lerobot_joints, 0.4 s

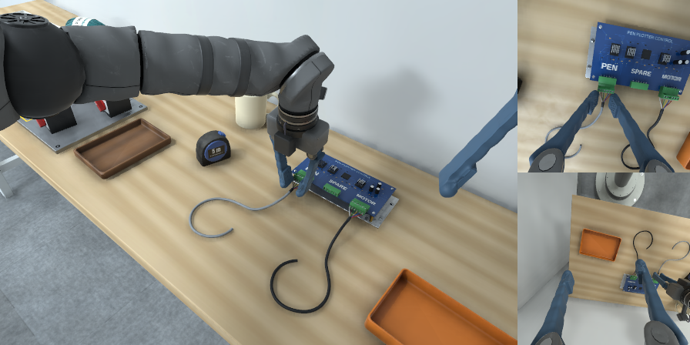R joints 103 34 -91 91 142 -119 86, 557 -161 1084, 0 0 -100, -20 98 0, 124. L joints 80 16 -93 53 -123 87 5, 700 132 837, 12 -2 -99, -14 -99 1, 21. Camera 216 -58 1325, 65 36 -67, 52 -86 4
{"right_j1.pos": 103.2, "right_j2.pos": 34.2, "right_j3.pos": -90.5, "right_j4.pos": 90.7, "right_j5.pos": 141.5, "right_j6.pos": -119.3, "right_j7.pos": 85.9, "right_grip.pos": 100, "left_j1.pos": 79.7, "left_j2.pos": 16.1, "left_j3.pos": -93.3, "left_j4.pos": 53.2, "left_j5.pos": -122.9, "left_j6.pos": 86.9, "left_j7.pos": 5.5, "left_grip.pos": 17}

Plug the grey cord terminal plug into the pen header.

{"right_j1.pos": 103.2, "right_j2.pos": 34.1, "right_j3.pos": -90.5, "right_j4.pos": 90.6, "right_j5.pos": 141.5, "right_j6.pos": -119.3, "right_j7.pos": 85.9, "right_grip.pos": 100, "left_j1.pos": 79.8, "left_j2.pos": 15.1, "left_j3.pos": -93.5, "left_j4.pos": 51.4, "left_j5.pos": -122.9, "left_j6.pos": 86.9, "left_j7.pos": 4.7, "left_grip.pos": 17}
